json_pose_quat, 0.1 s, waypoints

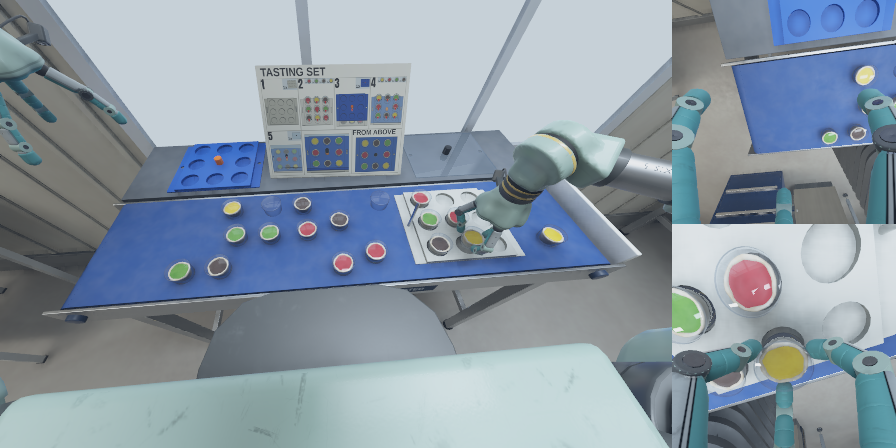R 358 -360 52, 0 0 -100, -78 -63 0, 48, tips 0 -32 146, 28 16 146, -27 16 145. L 520 458 271, 0 0 -100, 39 -92 0, 142, tips 0 82 147, 71 -41 147, -71 -41 147. Base. Camera 98 -6 505, 58 -5 -81, -8 -100 0
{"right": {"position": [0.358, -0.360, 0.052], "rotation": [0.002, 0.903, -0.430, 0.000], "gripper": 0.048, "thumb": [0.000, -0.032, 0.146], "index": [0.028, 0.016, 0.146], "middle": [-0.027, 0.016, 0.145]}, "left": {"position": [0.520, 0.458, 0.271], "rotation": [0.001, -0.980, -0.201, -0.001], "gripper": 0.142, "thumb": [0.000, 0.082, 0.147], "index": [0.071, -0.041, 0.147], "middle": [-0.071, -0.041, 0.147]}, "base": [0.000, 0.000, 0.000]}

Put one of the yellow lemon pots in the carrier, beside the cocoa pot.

{"right": {"position": [0.358, -0.359, 0.047], "rotation": [0.003, 0.903, -0.430, 0.000], "gripper": 0.033, "thumb": [0.000, -0.023, 0.143], "index": [0.017, 0.008, 0.142], "middle": [-0.016, 0.010, 0.142]}, "left": {"rotation": [-0.001, -0.980, -0.197, 0.000]}, "base": [0.000, -0.001, -0.001]}
